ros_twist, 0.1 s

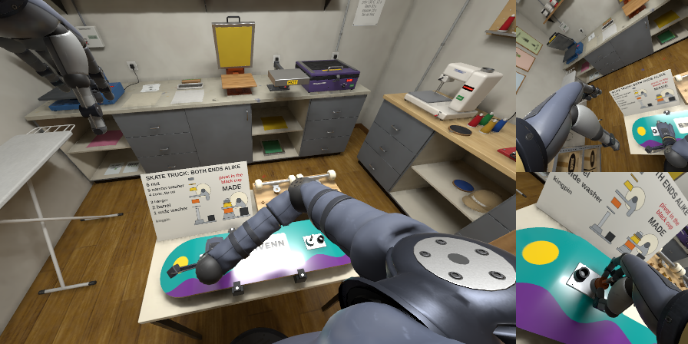R 433 -24 925, 0 0 -100, 95 -30 0, 10, tips 17 29 106, 18 63 108, 7 45 62, -10 43 56, -22 42 51. L 468 49 1504, 0 0 -100, -100 0 0, 96, tips 15 12 123, 21 -106 124, 4 -106 125, -13 -107 122, -28 -104 102. Base. Camera 123 -38 1629, 64 -33 -70, -46 -89 0

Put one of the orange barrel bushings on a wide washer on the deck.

right_twist: {linear: {x: 0.000, y: 0.000, z: 0.004}, angular: {x: 0.00, y: 0.00, z: 0.00}}
right_gripper: {position: 0.008}
right_thumb: {thumb_x: 0.000, thumb_y: -0.015, thumb_z: 0.005}
right_index: {index_x: -0.001, index_y: 0.030, index_z: 0.010}
right_middle: {middle_x: 0.000, middle_y: 0.000, middle_z: 0.000}
right_ring: {ring_x: 0.000, ring_y: 0.000, ring_z: 0.000}
right_little: {little_x: 0.000, little_y: 0.000, little_z: 0.000}
left_twist: {linear: {x: 0.000, y: 0.000, z: 0.000}, angular: {x: 0.00, y: 0.00, z: 0.00}}
left_gripper: {position: 0.096}
left_thumb: {thumb_x: 0.000, thumb_y: 0.000, thumb_z: 0.000}
left_index: {index_x: 0.000, index_y: 0.000, index_z: 0.000}
left_middle: {middle_x: 0.000, middle_y: 0.000, middle_z: 0.000}
left_ring: {ring_x: 0.000, ring_y: 0.000, ring_z: 0.000}
left_little: {little_x: 0.000, little_y: 0.000, little_z: 0.000}
cmd_vel: {linear: {x: 0.000, y: 0.000}, angular: {z: 0.00}}
